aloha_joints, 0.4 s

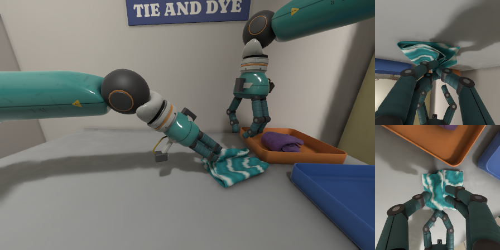R joints 107 51 -82 88 -82 81 27, 538 -109 93, -2 5 -100, -85 -53 -1, 28, tips 0 -23 145, 12 22 146, -12 22 146. L joints 70 51 -61 118 -133 44 115, 488 -27 50, 38 -67 -63, 87 49 0, 0, tips 0 5 146, 12 -7 148, -12 1 145. Torso joints 428. Base. Head 6 17. Camera 195 10 208, 95 10 -29, 10 -99 0
[1.220, 0.894, -1.059, 2.051, -2.313, 0.764, 2.002, 0.00, 0.000, 0.005, 0.146, 0.012, -0.007, 0.148, -0.012, 0.001, 0.145, 1.865, 0.896, -1.429, 1.538, -1.430, 1.412, 0.474, 0.22, 0.000, -0.023, 0.145, 0.012, 0.022, 0.146, -0.012, 0.022, 0.146, 0.428, 0.000, 0.000, 0.000, 0.102, 0.298]

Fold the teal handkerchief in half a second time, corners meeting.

[1.215, 0.896, -1.055, 2.054, -2.321, 0.758, 2.003, 0.00, 0.000, -0.009, 0.138, 0.012, 0.007, 0.142, -0.012, 0.008, 0.142, 1.865, 0.896, -1.429, 1.538, -1.430, 1.412, 0.474, 0.23, 0.000, -0.023, 0.145, 0.012, 0.022, 0.146, -0.012, 0.022, 0.147, 0.428, 0.000, 0.000, 0.000, 0.102, 0.298]
